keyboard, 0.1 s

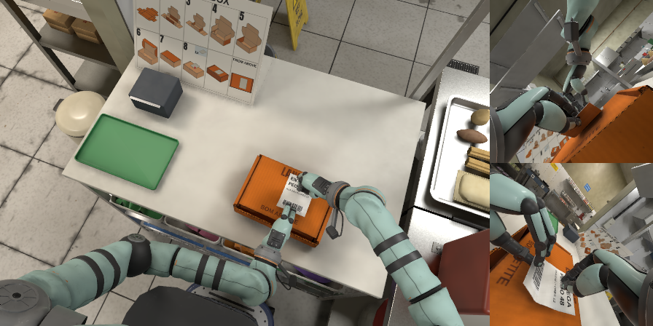R 132 878 286, -20 96 18, -68 -27 68, 0, tips 12 35 104, 18 42 105, 3 41 105. L 99 876 227, 31 57 76, -22 82 -53, 0, tips 12 -35 104, 17 -44 104, 4 -44 105. Base. Camera 978, -2 93 38, 100 2 0

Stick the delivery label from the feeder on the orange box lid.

R> a1 f6 s1
